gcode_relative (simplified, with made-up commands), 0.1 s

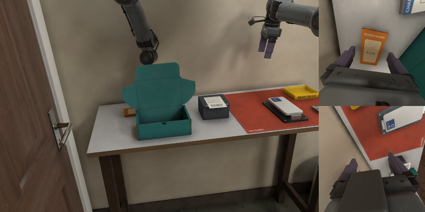R 513 -93 241, 4 12 -99, -100 -4 -5, 94. L 388 477 64, -5 16 -99, -96 -29 0, 94. Base. Camera -739 235 565, 89 14 -43, 12 -99 -7

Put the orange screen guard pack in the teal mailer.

T2 G91 G1 X-0.7 Y2.3 Z-9.2
